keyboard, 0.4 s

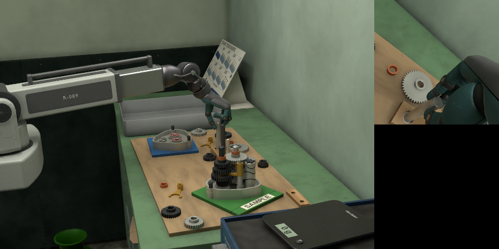R 85 578 1750, -3 100 -1, 98 4 20, 9, tips 15 36 122, 23 61 123, 6 58 122, -8 29 71, -17 30 62. Base. Camera 695, -1 31 95, 100 4 0

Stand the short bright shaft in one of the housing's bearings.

> a1 r39 w1 x9 ring 0 -1 -4 little -1 0 -3
